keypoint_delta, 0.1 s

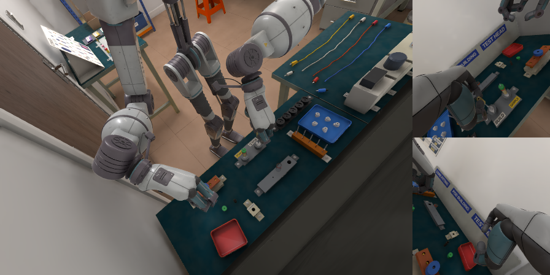R -135 505 110, 30 92 -27, 86 -38 -34, 14, tips 24 34 133, 26 83 135, 8 54 93. L 48 580 339, 2 100 -5, -36 5 93, 0, tips 24 -44 133, 27 -70 135, 9 -56 79. Camera 1470, -21 83 51, 97 24 0

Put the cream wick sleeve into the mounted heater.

R500500500496502502504499498t500499500i500501500m500500501 L500513500498500504502500496t502490495i502510495m500500501
